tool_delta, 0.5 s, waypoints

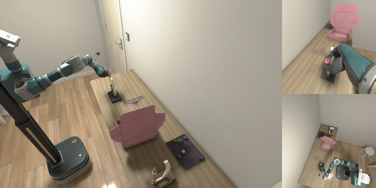R -327 757 1172, 54 80 27, 46 -1 -89, 9, tips 15 30 124, 16 63 125, 7 45 63, -10 43 55, -22 42 51. Base. Camera 1000, -2 65 76, 100 4 0

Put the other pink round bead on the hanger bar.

R497503510500500500491t501512497i501488496m500500500r500500500l501499500 B500500500
